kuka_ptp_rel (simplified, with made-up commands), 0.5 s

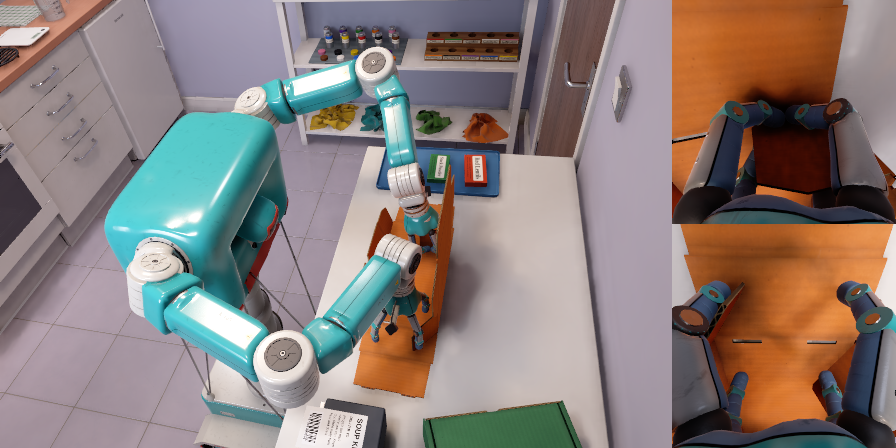R joints 83 43 -71 96 89 -89 -66, 473 -134 31, 1 0 -100, -70 71 -1, 111, tips 0 -63 123, 63 0 124, 0 62 123, -63 0 123. L joints 103 41 -102 99 -95 60 123, 508 108 9, 28 -2 -96, 71 67 19, 6, tips 0 11 119, 8 0 116, 0 -8 116, -10 0 118. Torso joints 381. Base. Camera 592 -751 973, -25 66 -71, 96 24 -11

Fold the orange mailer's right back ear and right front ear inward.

R: PTP_REL {A1 -1.71, A2 4.92, A3 1.11, A4 3.08, A5 0.16, A6 -0.31, A7 -1.53}
R: GRIP(114.0)
R: SET_middle({middle_x 0.0, middle_y 1.9, middle_z -0.8})
L: GRIP(8.2)
